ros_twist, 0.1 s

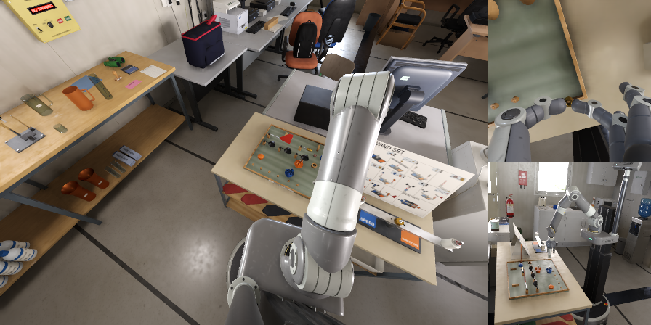R 439 -160 69, -1 -1 -100, -58 -82 1, 8, tips 0 -18 157, 30 97 175, 0 13 160, -30 100 175. Base. Camera 6 176 924, 52 14 -85, 25 -97 0

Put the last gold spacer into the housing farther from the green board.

twist: {linear: {x: -0.095, y: -0.200, z: 0.080}, angular: {x: -0.05, y: 0.05, z: 0.00}}
gripper: {position: 0.000}
thumb: {thumb_x: 0.000, thumb_y: 0.000, thumb_z: 0.000}
index: {index_x: 0.000, index_y: 0.000, index_z: 0.000}
middle: {middle_x: 0.000, middle_y: 0.000, middle_z: 0.000}
ring: {ring_x: 0.000, ring_y: 0.000, ring_z: 0.000}
cmd_vel: {linear: {x: 0.000, y: 0.000}, angular: {z: 0.00}}
